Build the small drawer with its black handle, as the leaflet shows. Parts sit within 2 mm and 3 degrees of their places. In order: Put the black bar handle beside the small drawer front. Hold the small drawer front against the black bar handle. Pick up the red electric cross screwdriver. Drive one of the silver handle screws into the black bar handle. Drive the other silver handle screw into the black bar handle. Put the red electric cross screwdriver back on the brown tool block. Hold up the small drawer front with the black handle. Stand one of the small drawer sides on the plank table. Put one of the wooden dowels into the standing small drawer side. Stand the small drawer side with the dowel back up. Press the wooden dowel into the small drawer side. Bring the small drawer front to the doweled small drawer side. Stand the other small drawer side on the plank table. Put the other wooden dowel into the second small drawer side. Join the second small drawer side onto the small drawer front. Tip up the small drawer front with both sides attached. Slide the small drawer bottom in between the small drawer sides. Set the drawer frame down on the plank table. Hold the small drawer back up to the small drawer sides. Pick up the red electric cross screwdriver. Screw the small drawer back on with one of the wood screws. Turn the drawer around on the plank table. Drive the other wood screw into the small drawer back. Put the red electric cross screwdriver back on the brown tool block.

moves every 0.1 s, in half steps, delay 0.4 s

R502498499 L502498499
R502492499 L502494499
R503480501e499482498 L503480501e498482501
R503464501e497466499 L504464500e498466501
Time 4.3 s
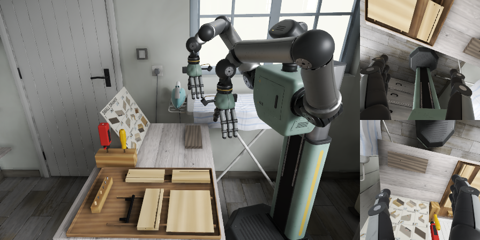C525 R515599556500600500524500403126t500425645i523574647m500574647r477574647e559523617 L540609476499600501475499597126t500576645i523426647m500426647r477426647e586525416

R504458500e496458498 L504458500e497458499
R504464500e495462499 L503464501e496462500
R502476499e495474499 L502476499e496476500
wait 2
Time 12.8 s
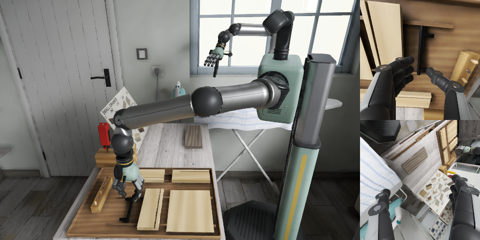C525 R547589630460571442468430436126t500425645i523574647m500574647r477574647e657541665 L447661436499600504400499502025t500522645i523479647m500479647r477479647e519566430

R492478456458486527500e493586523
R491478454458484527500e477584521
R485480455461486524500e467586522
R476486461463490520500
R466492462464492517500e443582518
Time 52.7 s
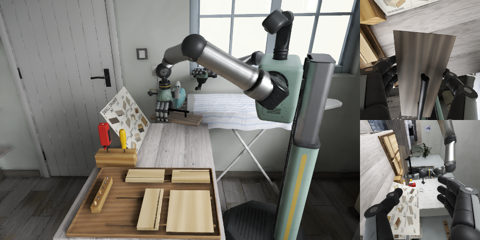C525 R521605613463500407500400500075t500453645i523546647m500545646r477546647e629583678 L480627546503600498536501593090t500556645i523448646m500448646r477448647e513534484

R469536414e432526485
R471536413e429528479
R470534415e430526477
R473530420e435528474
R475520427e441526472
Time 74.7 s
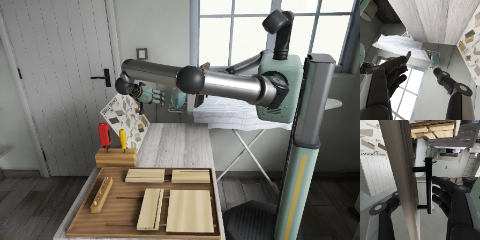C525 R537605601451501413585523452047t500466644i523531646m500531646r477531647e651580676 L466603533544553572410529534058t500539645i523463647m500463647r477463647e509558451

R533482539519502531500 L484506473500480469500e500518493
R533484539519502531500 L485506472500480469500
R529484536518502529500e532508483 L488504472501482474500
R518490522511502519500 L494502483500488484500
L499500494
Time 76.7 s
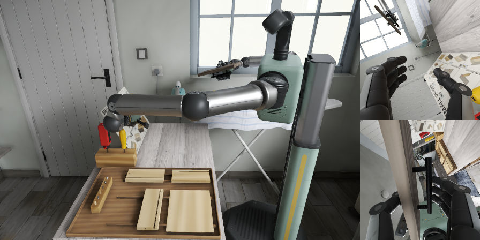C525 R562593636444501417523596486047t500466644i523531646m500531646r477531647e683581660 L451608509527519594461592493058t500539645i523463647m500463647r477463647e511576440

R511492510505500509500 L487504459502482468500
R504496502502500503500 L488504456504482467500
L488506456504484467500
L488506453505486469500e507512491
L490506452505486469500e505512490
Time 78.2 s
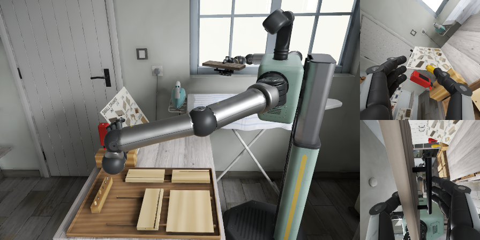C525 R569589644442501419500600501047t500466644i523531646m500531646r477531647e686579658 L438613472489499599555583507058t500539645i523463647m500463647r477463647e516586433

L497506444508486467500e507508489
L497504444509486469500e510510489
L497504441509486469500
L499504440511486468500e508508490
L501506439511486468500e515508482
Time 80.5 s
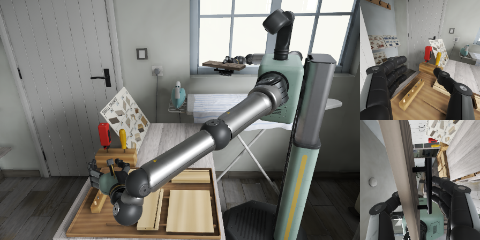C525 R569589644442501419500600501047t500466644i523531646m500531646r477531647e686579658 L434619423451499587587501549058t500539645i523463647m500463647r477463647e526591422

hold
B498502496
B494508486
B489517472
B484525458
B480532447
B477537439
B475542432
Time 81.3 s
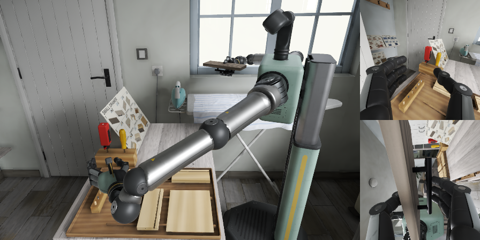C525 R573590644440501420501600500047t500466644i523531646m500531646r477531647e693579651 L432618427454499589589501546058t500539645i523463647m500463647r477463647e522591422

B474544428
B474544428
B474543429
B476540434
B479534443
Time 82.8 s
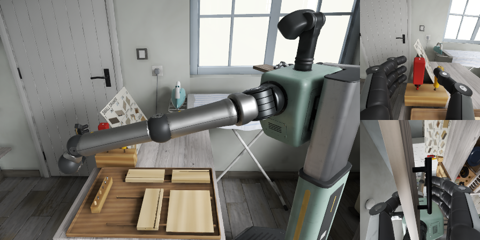C525 R636590602408501462501600500047t500466644i523531646m500531646r477531647e743579551 L405619485505499600600501495058t500539645i523463647m500463647r477463647e482591436

hold
hold
hold
hold
hold
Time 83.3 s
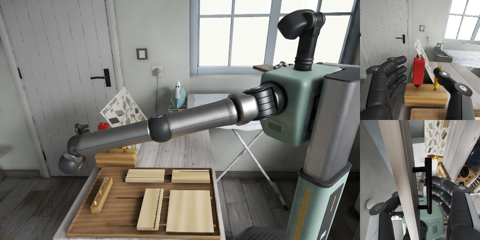C525 R636589601408501462501600501047t500466644i523531646m500531646r477531647e743579551 L405619485505499600600501495058t500539645i523463647m500463647r477463647e482591436

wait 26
L502510503
L502524508e500516507
L504540514500498500500e502524508
L504552519e505532513
L503558521502498499500e505538513
L502554520e508538509
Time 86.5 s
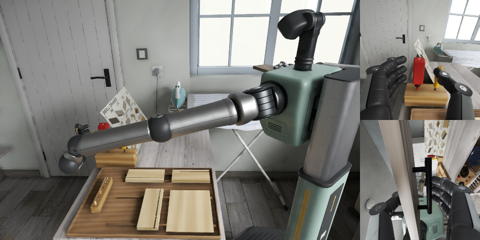C525 R636589601408501462501600501047t500466644i523531646m500531646r477531647e743579551 L405621486505499600600501495058t500539645i523463647m500463647r477463647e482593436

L502544515500498500500e506530510
L502530511e503520510
L501516506500498500500e502512503
Le500504500
hold
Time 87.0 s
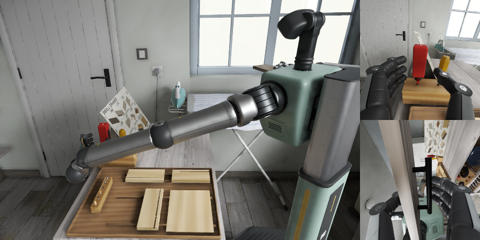C525 R636590601408501462501600500047t500466644i523531646m500531646r477531647e743579551 L405634491504499600600500496058t500539645i523463647m500463647r477463647e483601439

hold
hold
hold
hold
hold
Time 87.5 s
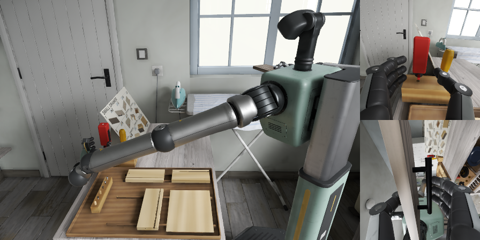C525 R636589601408501462501600500047t500466644i523531646m500531646r477531647e743580551 L405638492503499600600500497058t500539645i523463647m500463647r477463647e484604440

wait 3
L502498511
L504498526
L504498542
L505498551
L505498551502498499500
L502496543
L503496528500500500500
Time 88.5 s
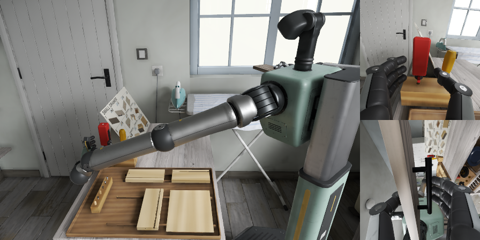C525 R636589601408501462501600500047t500466644i523531646m500531646r477531647e743580551 L405638498503499600600500497058t500539645i523463647m500463647r477463647e484603441

L503498517
hold
L503498501
Lt500498500i500502500m500502500r500502500
Lt500495500i500505500m500505500r500505500
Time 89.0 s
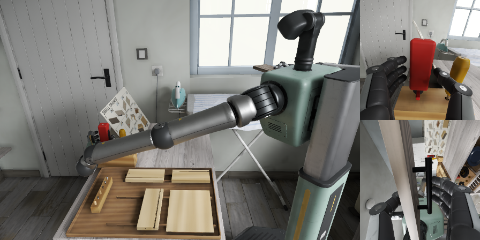C525 R636590601408501462501600500047t500466644i523531646m500531646r477531647e743580551 L405638508502498600600500498058t500539645i523463647m500463647r477463647e483603444

hold
Rm500479494 Lt500495500i500505500m500505500r500505500
Lt500495500i500505500m500505500r500505500
Lt500495500i500506500m500506500r500505500
Rr500478493 Lt500495500i500506500m500506500r500505500
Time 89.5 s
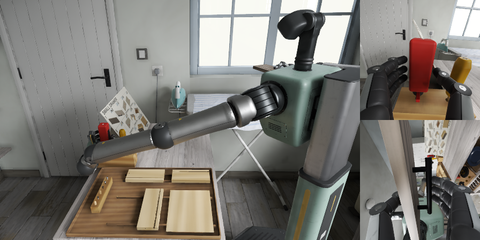C525 R636590601408501462501600500047t500466644i523531646m500531646r477531647e743580551 L405638509502498600600500498051t500536645i523467647m500466647r477467647e483603444

Lt500495500i500506500m500506500r500505500
Lt500498500i500501500m500506500r500505500
Lt500492498i500504499m500504499r500504499
Lt500478493i500511497m500510497r500510497
Lt500466485i500518494m500517494r500517494
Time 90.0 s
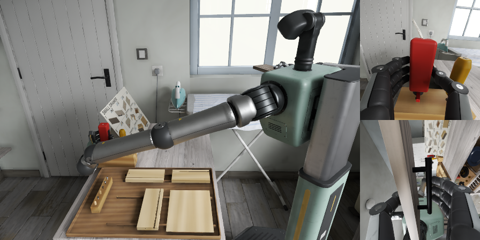C525 R636590601408501462501600500047t500466644i523531646m500531646r477531646e743580551 L405638509502498600600500498039t500530645i523474647m500474647r477473647e483603444

Lt500464482i500519493m500519493r500519493
Lt500464483i500520493m500521493r500520493
hold
Li500521493
hold
hold
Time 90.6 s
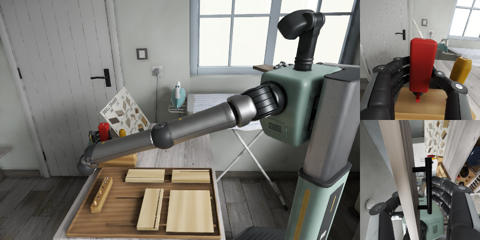C525 R636590601408501462501600500047t500466644i523531646m500531646r477531646e743580551 L405638509502498600600500498035t500528644i523475647m500475647r477474646e483604444

hold
hold
L502498496
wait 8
L501488497
L501476497
L502458499
L503448498e495474487
L505444497
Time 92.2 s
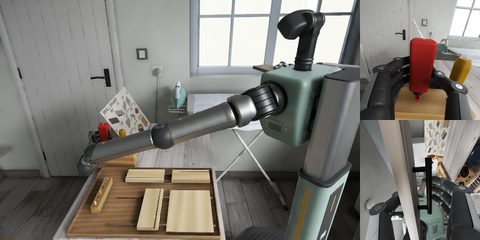C525 R636590601408501462501600500047t500466644i523531646m500531646r477531646e743580551 L405638509502498600600500498035t500528644i523475647m500475647r477474646e483603444

L503444498
L501442495
L502440487
L503440470
L503438454
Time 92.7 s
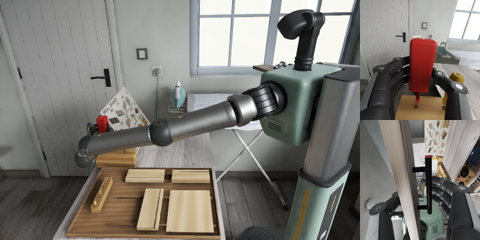C525 R636589601408501462501600500047t500466644i523531646m500531646r477531646e743580551 L405626508502498600600500498035t500528644i523475647m500475647r477474646e482597440

Rt500536488r500479494 L502446438
L502456429
Ri500479493 L502468438
L502478452
Rt500536487 L502490476
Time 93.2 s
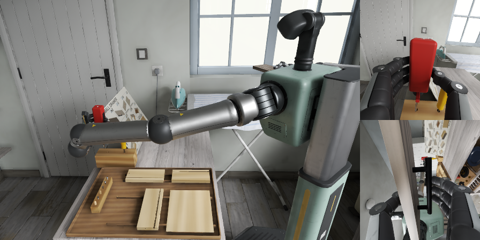C525 R636589601408501462501600500047t500466644i523531646m500531646r477531646e743579551 L405610499502498600600500498035t500528644i523475647m500475647r477474646e483590431

Ri500479494 L503496493
hold
hold
hold
hold
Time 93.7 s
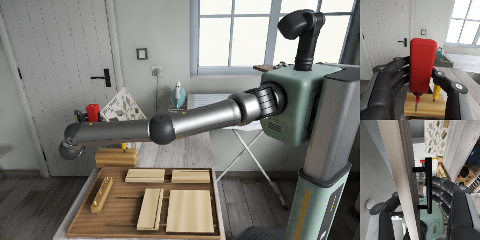C525 R636589601408501462501600500047t500466645i523531646m500531646r477531646e743580551 L405606488502498600600500498035t500528644i523475647m500475647r477474646e484587425

L503496498
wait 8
B500500501
B500500502
B500500504
B500500506
B500500508
B500500509
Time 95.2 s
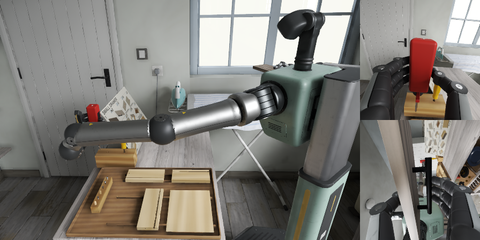C525 R636589601408501462501600500047t500466645i523531646m500531646r477531646e743579551 L405606488502498600600500498035t500528644i523475647m500475647r477474646e484587424

B500500510
B500500511
B500500513
B501500514
B501500515
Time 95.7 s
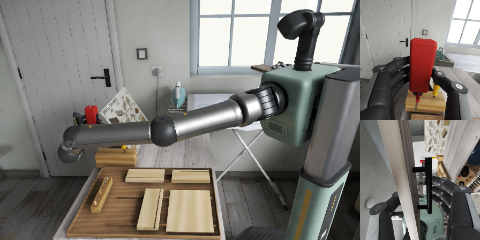C525 R633589601409501459501600501047t500466645i523531646m500531646r477531646e741579554 L404606483500498600600500500035t500528644i523475647m500475647r477474646e485587421

B500500516
B500500517
B500500517
B500500517
B500500517
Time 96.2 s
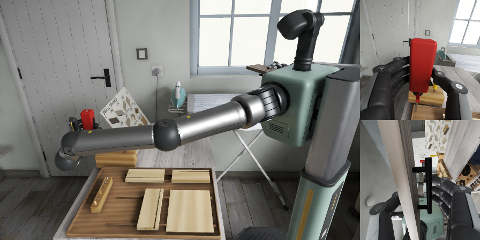C525 R625590602411501454501600501047t500466645i523531646m500531646r477531646e736579561 L404606471494498600600500506035t500528644i523475647m500475647r477474646e489587412

B500501517
Lt500465484m500522492r500521493 B500501517
B501500516
R503498498 B501500516
B500500516
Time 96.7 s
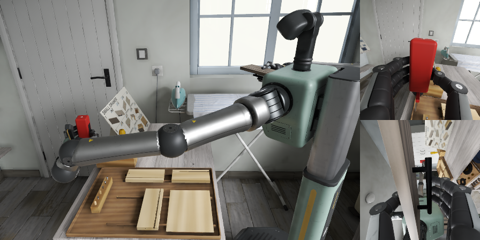C525 R617589602414501449501600501047t500466645i523531646m500531646r477531646e729579568 L405606456487498599599500513035t500528644i523475647m500475647r477474646e493587404

B500500514
B500500513
B500500512
B500500511
B500500510
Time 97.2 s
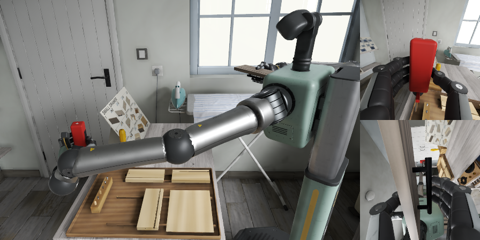C525 R609590601418501443501600501047t500466645i523531646m500531646r477531646e723579574 L406606443481498598598500519035t500528644i523475647m500475647r477474646e498587396

B500500508
B500500506
B500500505
B500500504
hold
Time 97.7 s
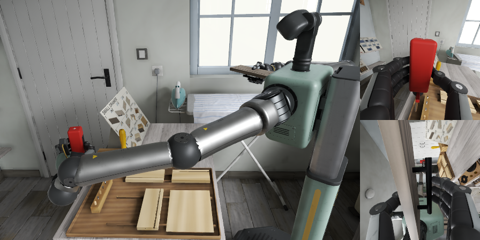C525 R603590600420501440501600501047t500466645i523531646m500531646r477531646e719579578 L408606433477498597597500523035t500528644i523475647m500475647r477474646e501587391

hold
B500500502
B500500504
B500500505
B500500507
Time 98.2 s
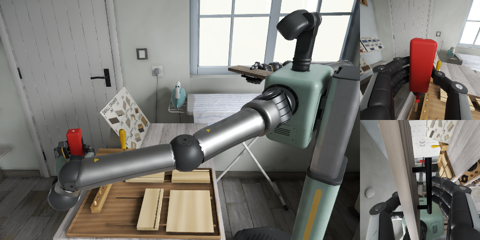C525 R601590600421501439501600501047t500466645i523531646m500531646r477531646e718579579 L408606430476498597597500524035t500528644i523475647m500475647r477474646e502587390

B500500509
B500500510
B501500511
B501500513
B500500514
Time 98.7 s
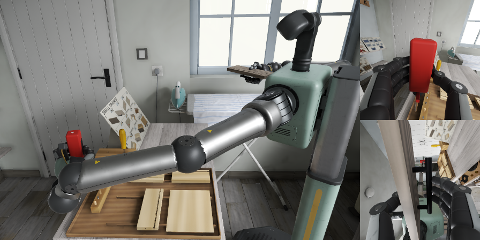C525 R599590599422501437501600501047t500466645i523531646m500531646r477531646e716579582 L409606426474498597597500526035t500528644i523475647m500475647r477474646e504587387

B500500514
B500500515
B500500516
B500500517
B500500517
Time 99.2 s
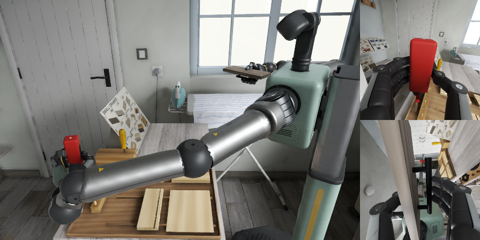C525 R593590598425501434501600501047t500466645i523531646m500531646r477531646e710579586 L411606416469498595595500531035t500528644i523475647m500475647r477474646e508587381

B500501518
B501501518
B501500517
B500500516
B500500516
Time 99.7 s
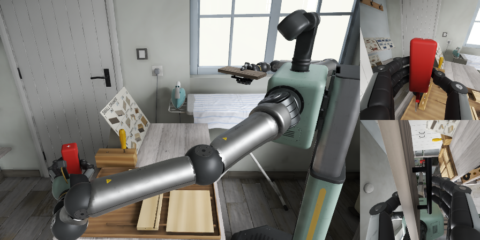C525 R585590596430501429501600501047t500466645i523531646m500531646r477531646e702579592 L416606403463498593593500537035t500528644i523475647m500475647r477474646e514587374

Lt500466485 B500500515
B500500514
B500500513
B500500512
B500500511
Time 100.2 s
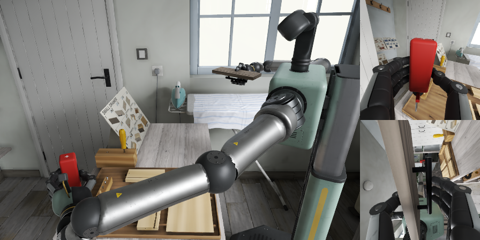C525 R577590593434501425501600501047t500466645i523531646m500531646r477531646e695579596 L420606389457498590590500543035t500528644i523475647m500475647r477474646e521587367

B500500510
B500500508
B500500506
B500500505
hold
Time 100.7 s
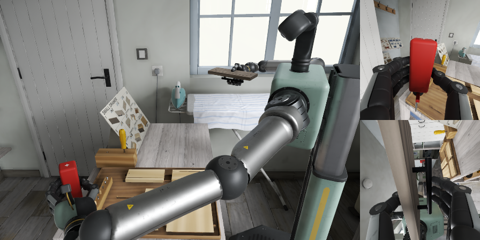C525 R571590591438501422501600501047t500466645i523531646m500531646r477531646e689579600 L425606380453498588588500547035t500528644i523475647m500475647r477474646e526587363

hold
B500500501
B500500503
B500500504
B501500505
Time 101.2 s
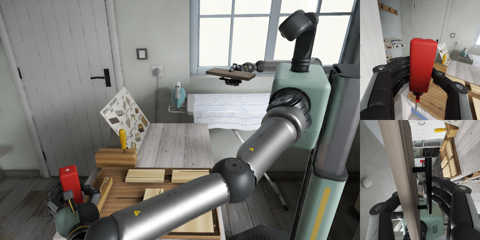C525 R569590590439501420500600501047t500466645i523531646m500531646r477531646e687579600 L426606376452498587587500548035t500528644i523475647m500475647r477474646e527587361

B501500507
B500500509
B500500511
B500500512
Ri500480495 B500500513
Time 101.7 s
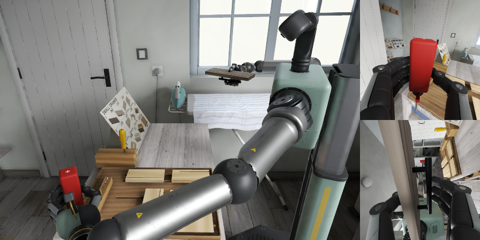C525 R568589589441501420500600501047t500466645i523531646m500531646r477531646e685579602 L428606374450498587587500550035t500528644i523475647m500475647r477474646e529587360

B500500514
L503496501 B500500515
B500500516
B500500516
B500500516
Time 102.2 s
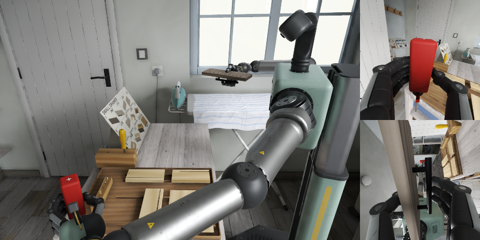C525 R562589587444501417500600501047t500466645i523531646m500531646r477531646e679579604 L432606365446498584584500554035t500528644i523475647m500475647r477474646e535587355

B501500517
B501501518
B500501517
B500500517
B500500516
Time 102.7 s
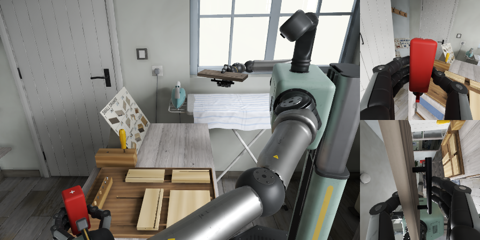C525 R556590583450501414500600501047t500466645i523531646m500531646r477531646e670579608 L439606353441498581581500559035t500528644i523475647m500475647r477474646e542587350

B500500515
B500500515
B500500515
B500500513
B500500512
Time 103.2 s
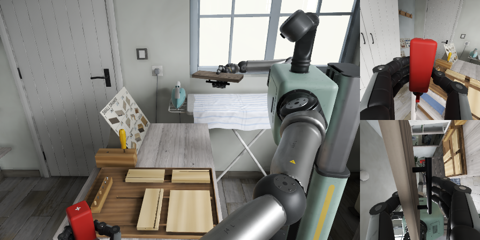C525 R548589578455501411500600501047t500466645i523531646m500531646r477531646e662579610 L447606342436498577577500564035t500528644i523475647m500475647r477474646e550587345

B500500510
B500500509
B501500507
B501500505
B500500504
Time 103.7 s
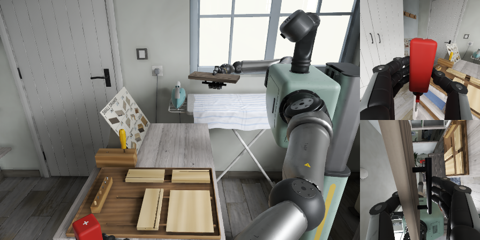C525 R543590574460501408500600501047t500466645i523531646m500531646r477531646e655579612 L454606333432498574574500568035t500528644i523475647m500475647r477474646e556587342

hold
B500500504
B500500514
B500500528
B500500533
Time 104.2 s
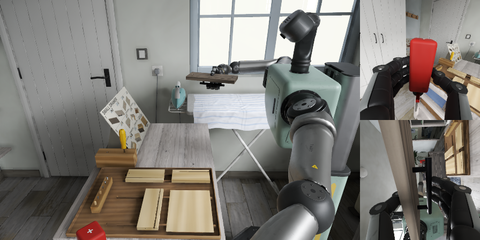C525 R540590572462501408500600501047t500466645i523531646m500531646r477531646e652579613 L457606329431498572572500569035t500528644i523475647m500475647r477474646e559587340

B501500525
hold
hold
hold
hold
